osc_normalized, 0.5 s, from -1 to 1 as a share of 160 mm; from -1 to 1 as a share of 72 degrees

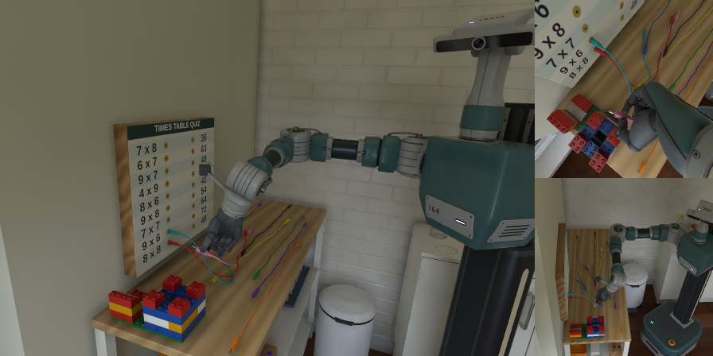R 640 -138 134, 56 29 -77, -25 -84 -49, 1, tips 17 35 106, 19 56 108, 7 44 65, -10 43 58, -22 41 53. Base. Camera 667 543 511, -24 -93 -26, -97 24 5

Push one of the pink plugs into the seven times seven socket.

[0.126, -0.620, 0.129, 0.123, -0.056, -0.138, 1.00, 0.000, 0.000, 0.000, 0.000, 0.000, 0.000, 0.000, 0.000, 0.000, 0.000, 0.000, 0.000, 0.000, 0.000, 0.000, 0.000, 0.000, 0.000]
